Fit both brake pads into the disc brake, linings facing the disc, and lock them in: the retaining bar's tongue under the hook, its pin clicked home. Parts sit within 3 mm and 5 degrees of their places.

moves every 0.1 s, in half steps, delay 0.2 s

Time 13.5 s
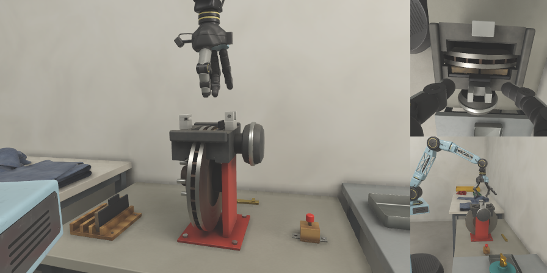C508 R502493451500600500530500595067t500454676i530625657m500544678r470624658e445387360

R382546515r500502498
R386564513
R388572514
R395580513
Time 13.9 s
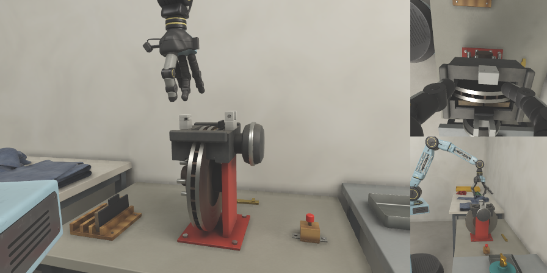C508 R479499454501600499530500595067t500454676i530625657m500544678r470623658e437385357

R399584513
R403590512
R407594512
R412596512503500501500
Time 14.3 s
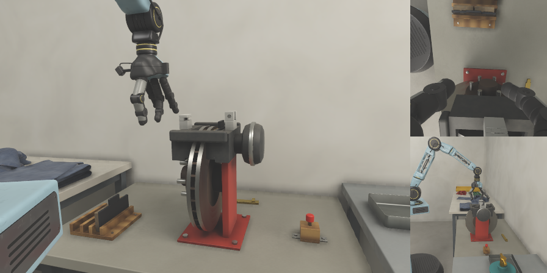C508 R457516457501600499530501595067t500454676i530625657m500544678r470623659e431387362

R413600511
R420602510
R426606509
R438602507
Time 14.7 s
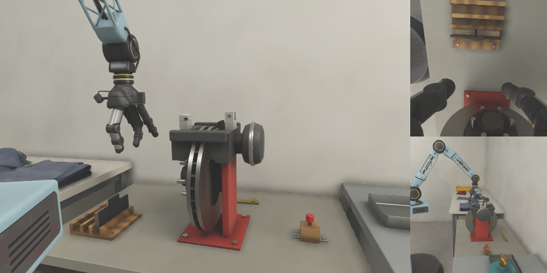C508 R439536459500600500530500595067t500454676i530625657m500544678r470623659e426392371

R451594505
R471574504
R485554501
R496528500
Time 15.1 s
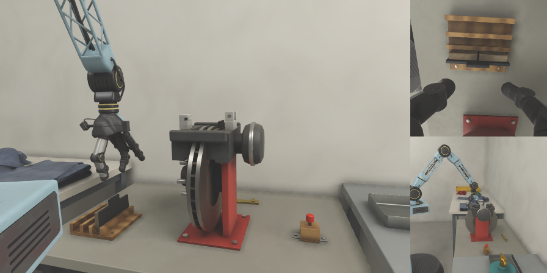C508 R427557461500600499530500595067t500454676i530624657m500544678r470623659e420400384

hold
hold
hold
hold
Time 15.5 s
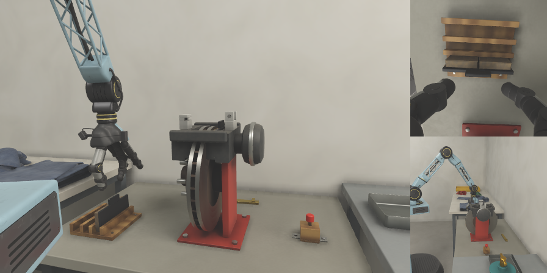C508 R425562461500600500530500595067t500454676i530624657m500544678r470623659e419404388

R502522499t500501500m500499500r500502498
R502542499t500502500m500496500
R500552500t500511499i500496504m500483497r500499501
R499546498500498500500t500503500i500501500m500498500r500502498
R499540498t500504500m500498500
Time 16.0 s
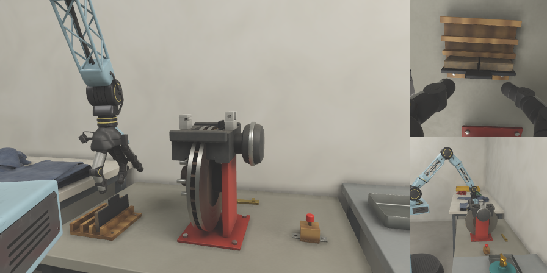C508 R426566461500600500530500595066t500454676i530625657m500543678r470622659e420406391

R500536500t500504501m500500502
R500520500m500496501
Rt500504500
Rt500505500m500495500
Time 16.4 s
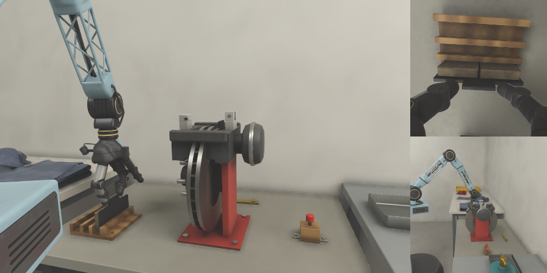C508 R426575461500600500529500596054t500460676i530624657m500537678r470622660e420411396

R500500500t500505500m500499500
Rt500501500m500497499
Rt500512497i500498502m500480494r500501499
Rt500522492i500495505m500464486r500497502
Rt500530489i500491508m500455480r500494505
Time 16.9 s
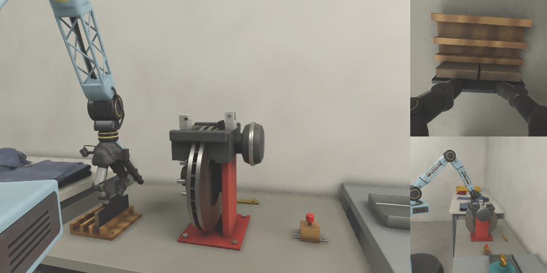C508 R426576461500600500529500596047t500464676i530624657m500534678r470621660e420411396

Ri500491507r500493506
Ri500492506m500456480r500494504
R500494500i500492506r500495503
R500476500i500492505r500496503
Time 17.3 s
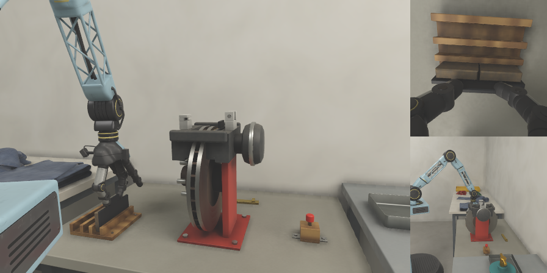C508 R426576461500600500529500596043t500466675i530615665m500532678r470614666e420411397

R500454500i500492505r500493504
R500430500500504500500i500496502
R502410499500512500500i500495503r500497502
R504396500500528500500i500495503r500496502
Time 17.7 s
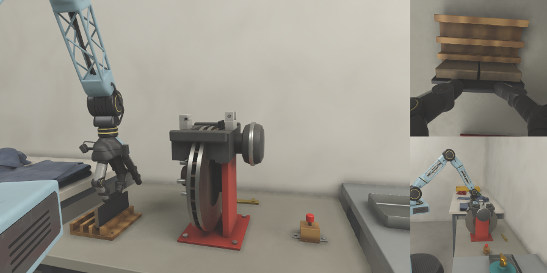C508 R426571461500600500529500596043t500466675i530606671m500532678r470606671e420409394

R509386500500542500500
R513380500500556500500i500497502r500498501
R518378500500566500500r500498501
R524382499500570500500i500499500r500497501
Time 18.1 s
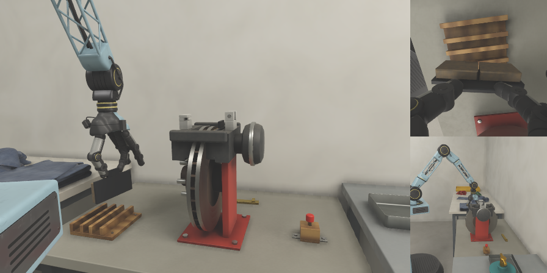C508 R427551461500600500550500587043t500466675i530601674m500532678r470601674e418400383

R528390497500570500500i500501499r500497501
R530398498500570500500
R533404499500570500500i500498501r500497501
R537410497498570501500
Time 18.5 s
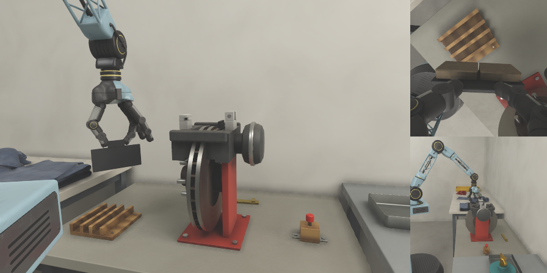C508 R431530460500600500582500558043t500466675i530600675m500532678r470598675e415391370

R539414498498570501500
R543416496500570500500
R545418495500570500500
R547422496499570498500
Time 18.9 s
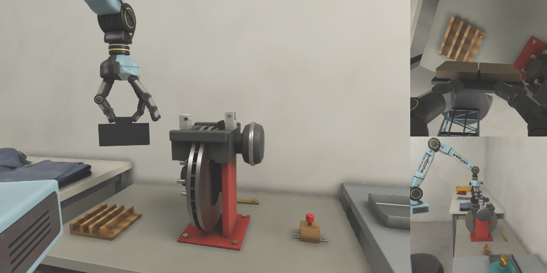C508 R439511460499600500600501504043t500466675i530598675m500532678r470596676e414387362

R552426496499568498500
R554430495500568500500
R560430494500570500500
R564432494500570500500
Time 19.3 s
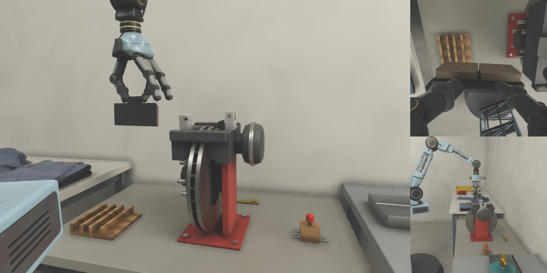C508 R448497459500600500592500461043t500466675i530598675m500532678r470596676e414385358

R567436495500570500500
R575440493500570500500
R583446491499570498500
R592458491499568498500
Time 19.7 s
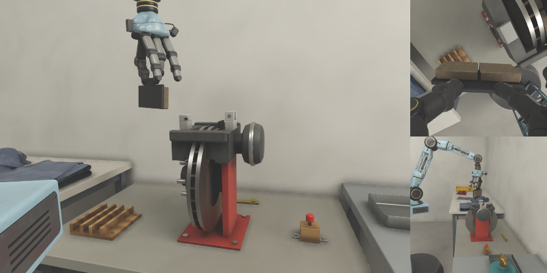C508 R463483458499600500556501417043t500466675i530598675m500532678r470596676e416384356

R597470491499568498500
R599498492500564500500
R592524491500558500500
R570552491499550498500
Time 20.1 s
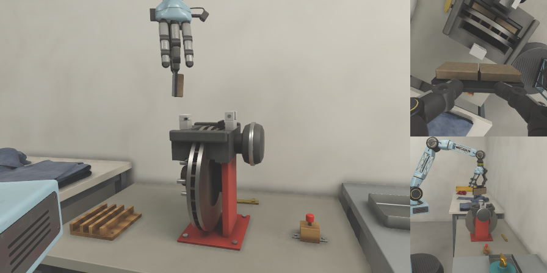C508 R482476456499600500510500400043t500466675i530598675m500532678r470596676e418386361

R543562496501540497500
R517556498501528497500
R506540499502518499500
R501520497
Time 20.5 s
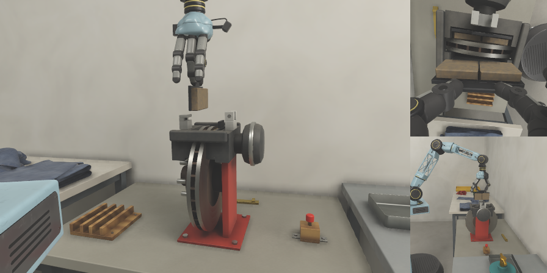C508 R495488455499600500476500403043t500466675i530598675m500532678r470596676e420391371

hold
R499492498499500498500
R497492499
hold
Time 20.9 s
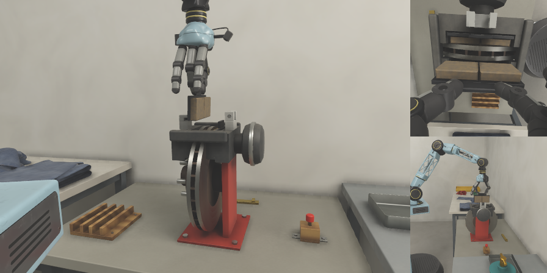C508 R495493455499600500471500404043t500466675i530598675m500532678r470596676e420393373

hold
hold
R496506500
R494520501
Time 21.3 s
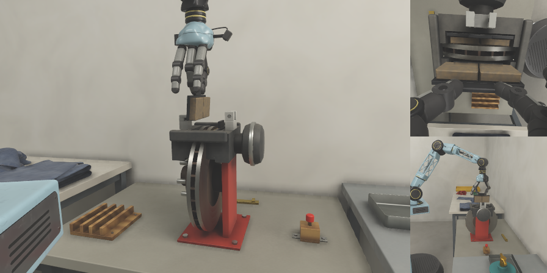C508 R495493455500600500470500404043t500466675i530598675m500532678r470596676e420393373

R493526499
R495522498
R497516499
R500516500
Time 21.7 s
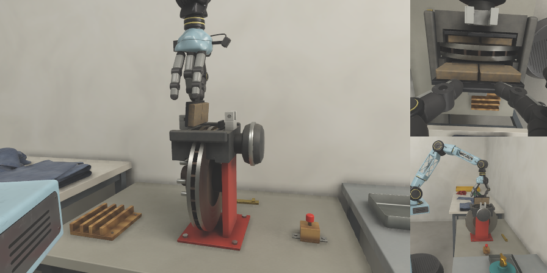C508 R494498455500600500471500404043t500466675i530598675m500532678r470596676e419394374

R498520501
R497522499
R496526500
R496526500
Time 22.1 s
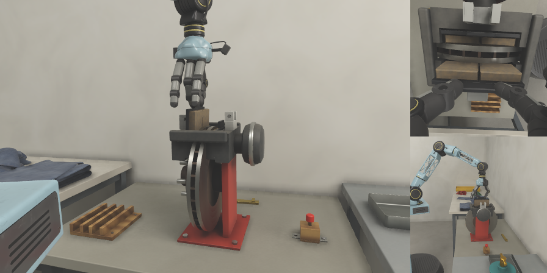C508 R494503455500600500471500404043t500466675i530598675m500532678r470596676e419395376

R497526499
R499526498
R499526498
R499524498
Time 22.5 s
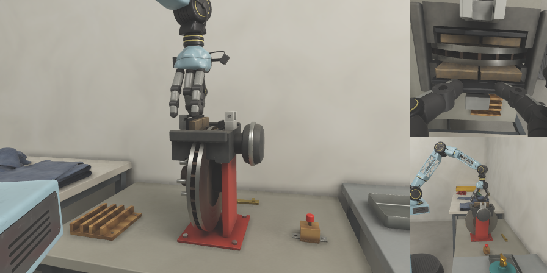C508 R493509456500600500471500404043t500466675i530598675m500532678r470596676e419396379

R499520498
R499518498
R499510498
hold
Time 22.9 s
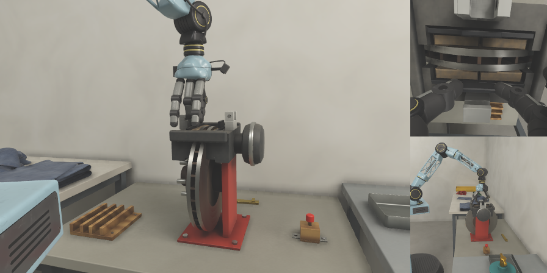C508 R493516455500600500471500404043t500466675i530598675m500532678r470596676e419398381

hold
R500502500t500523493m500466488r500499500
R500500500t500508498m500488497
Rt500499500m500500501r500501500
Rm500501500r500501500
Rt500499500
Rt500499500
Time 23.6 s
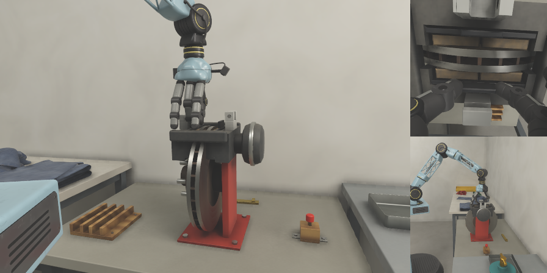C508 R493516456500600500471500404046t500464675i530598675m500534678r470596676e419399382

Rt500497500m500502500
R499496498t500493500i500509495m500507500r500509495
R500476500t500489500i500515491m500510500r500517490
R500452500t500493500i500520487m500507500r500520488
R500426500i500517487r500519487
R500414500i500512490
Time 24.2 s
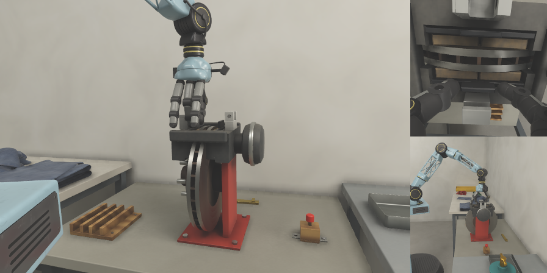C508 R493515455500600500471500404058t500458676i530605672m500540678r470603672e419398381

R500422500i500507494r500508493
R500442500i500505496r500505496
R500470500
hold
